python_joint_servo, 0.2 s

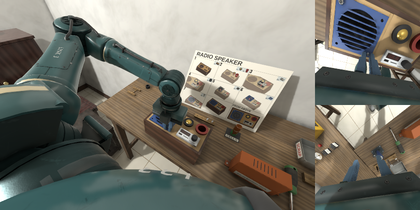R joints 118 90 -97 114 -81 109 -133, 334 -435 1063, 1 0 -100, 36 93 1, 49. L joints 106 51 -117 129 89 -72 -96, 340 184 915, 0 -1 -100, 14 -99 1, 10. Torso joints 389. Base. Head 37 45. Camera 94 49 1319, 56 43 -71, 61 -80 0
right.servo_j([2.061, 1.571, -1.698, 1.987, -1.417, 1.894, -2.327])
right.gripper.move(0.049)
left.servo_j([1.847, 0.894, -2.035, 2.259, 1.553, -1.263, -1.676])
left.gripper.move(0.010)
torso.move(0.389)
base.move(0.000, 0.000, 0.000)
head.move(0.651, 0.786)

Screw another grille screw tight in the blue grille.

right.servo_j([2.060, 1.571, -1.700, 1.989, -1.419, 1.891, -2.327])
left.servo_j([1.849, 0.889, -2.041, 2.259, 1.548, -1.256, -1.375])
left.gripper.move(0.023)
torso.move(0.390)
